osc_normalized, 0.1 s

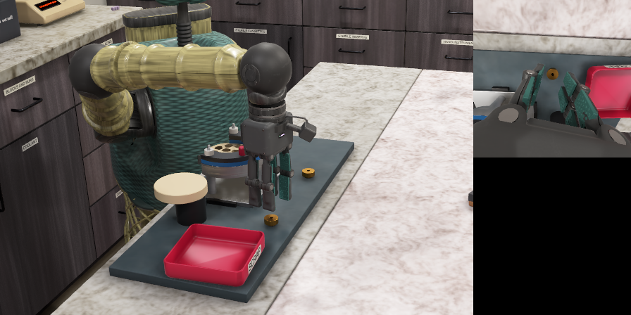R 926 -99 1100, 0 0 -100, 55 -84 0, 38. Camera 2058 -535 1700, -87 29 -40, 34 94 -5

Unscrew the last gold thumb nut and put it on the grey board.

[-0.012, 0.001, 0.104, 0.003, 0.002, -0.322, 0.32]
